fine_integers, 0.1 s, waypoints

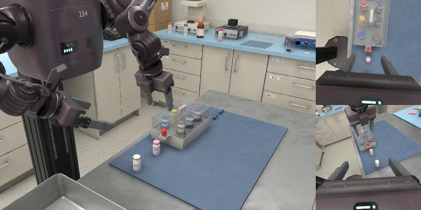R 350 -143 1073, 19 84 -51, 95 -28 -11, 110. L 400 85 1033, 2 31 -95, 100 -1 1, 70. Base. Camera 868 -600 1420, -52 74 -43, 82 57 0
35000,-14333,107272,-18618,-12998,-9548,11000,39958,8522,103293,-20699,-20486,-3383,7010,0,0,0

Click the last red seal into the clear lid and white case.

35120,-14337,107234,-18631,-13003,-9546,11000,40013,6729,103440,-20748,-20526,-3200,7010,-64,-36,0
